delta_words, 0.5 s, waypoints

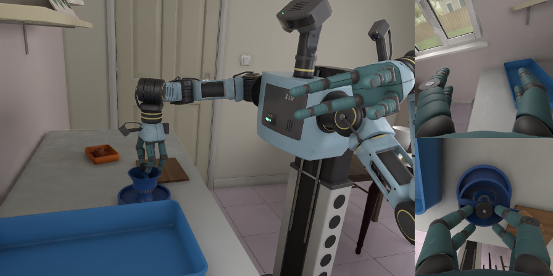R -143 368 832, 0 100 0, -53 0 85, 35, tips 19 -25 131, 19 26 131, -19 23 130, -19 -23 130. L 178 71 417, -87 22 -43, -37 26 89, 112, tips 19 66 131, 19 -66 131, -19 -66 131, -19 66 131. Base. Camera 495, 2 31 95, 100 -7 0

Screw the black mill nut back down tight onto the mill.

R left 19 up 1 away 7 ccw 66 close 1t500500500i500500501m500502501r500498501 L right 0 B500500500
